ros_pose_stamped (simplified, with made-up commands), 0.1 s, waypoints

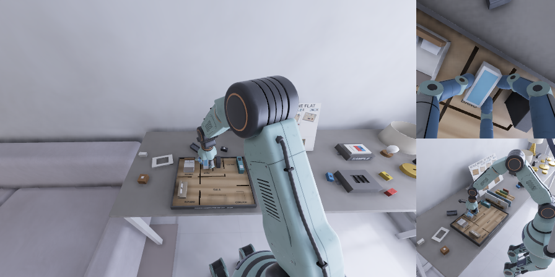R 497 17 47, 11 -3 -99, -34 -94 -1, 33, tips 0 -26 147, 20 13 145, -19 13 145. Base. Camera 50 181 692, 67 -26 -69, -36 -93 0
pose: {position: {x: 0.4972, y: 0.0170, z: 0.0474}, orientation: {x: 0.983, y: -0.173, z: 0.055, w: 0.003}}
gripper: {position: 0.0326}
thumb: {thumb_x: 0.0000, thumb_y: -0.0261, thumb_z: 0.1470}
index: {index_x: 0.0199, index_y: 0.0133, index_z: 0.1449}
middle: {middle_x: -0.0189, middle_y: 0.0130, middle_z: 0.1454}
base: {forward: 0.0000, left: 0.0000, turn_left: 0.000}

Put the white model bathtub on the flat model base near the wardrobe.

pose: {position: {x: 0.4954, y: 0.0153, z: 0.0454}, orientation: {x: 0.984, y: -0.169, z: 0.053, w: 0.012}}
gripper: {position: 0.0172}
thumb: {thumb_x: 0.0000, thumb_y: -0.0145, thumb_z: 0.1428}
index: {index_x: 0.0205, index_y: 0.0076, index_z: 0.1439}
middle: {middle_x: -0.0186, middle_y: 0.0063, middle_z: 0.1445}
base: {forward: -0.0003, left: -0.0005, turn_left: 0.000}
